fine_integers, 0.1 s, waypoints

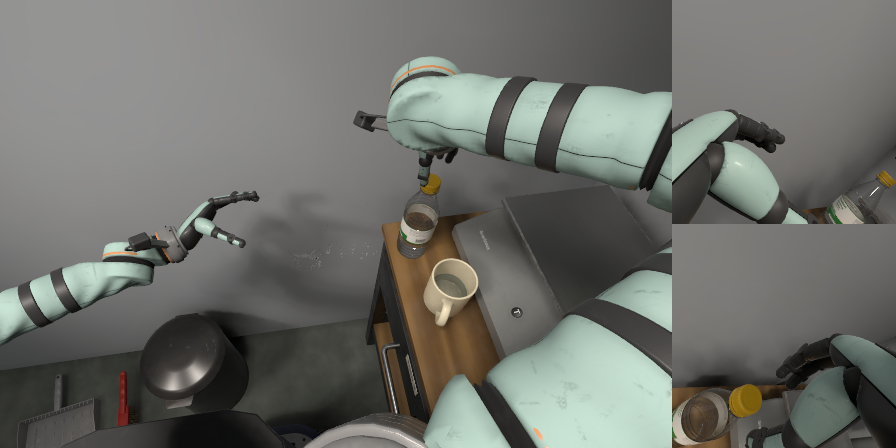R 449 -419 263, -4 -5 -100, 70 -71 1, 50, tips 12 8 104, 19 71 105, 4 70 105. L 469 -111 163, -21 -98 0, -98 21 0, 81, tips 12 11 103, 18 -88 105, 4 -89 105. Camera 82 -214 681, 56 -8 -83, -14 -99 0
44905,-41887,26291,28719,11812,-888,5026,1243,771,10420,1893,7080,10500,370,7034,10533,46857,-11107,16347,10495,-13009,10491,8060,1246,1106,10304,1780,-8791,10465,350,-8944,10507

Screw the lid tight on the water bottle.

43788,-38968,27961,28729,11806,-830,5112,1203,711,10395,1845,7086,10501,366,7047,10528,46953,-11169,16417,10543,-13032,10462,8060,1337,1119,10288,1794,-8973,10331,356,-8964,10504
